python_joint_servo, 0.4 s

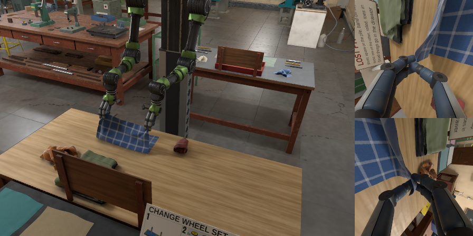R joints -8 15 77 -1 -84 8, 673 -158 949, 75 0 -67, 67 0 75, 0, tips 0 -3 144, 12 3 147, -12 3 147. L joints -9 15 77 -1 -84 9, 674 148 948, 74 0 -67, -67 0 -74, 0, tips 0 -2 143, 12 -4 148, -12 -1 145. Torso joints 788. Base. Camera 1833 748 1832, -80 -29 -53, -36 93 3
right.servo_j([-0.132, 0.257, 1.351, -0.019, -1.464, 0.133])
right.gripper.move(0.000)
right.move_thumb(0.000, -0.003, 0.144)
right.move_index(0.012, 0.003, 0.147)
right.move_middle(-0.012, 0.003, 0.147)
left.servo_j([-0.154, 0.264, 1.339, -0.023, -1.463, 0.156])
left.gripper.move(0.000)
left.move_thumb(0.000, -0.002, 0.143)
left.move_index(0.012, -0.004, 0.148)
left.move_middle(-0.012, -0.001, 0.145)
torso.move(0.788)
base.move(0.000, 0.000, 0.000)

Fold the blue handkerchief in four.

right.servo_j([-0.137, 0.210, 1.373, -0.004, -1.542, 0.137])
right.move_thumb(0.000, 0.024, 0.126)
right.move_index(0.012, -0.021, 0.134)
right.move_middle(-0.012, -0.022, 0.133)
left.servo_j([-0.162, 0.217, 1.359, -0.013, -1.533, 0.163])
left.move_thumb(0.000, -0.024, 0.127)
left.move_index(0.012, 0.021, 0.133)
left.move_middle(-0.012, 0.019, 0.134)
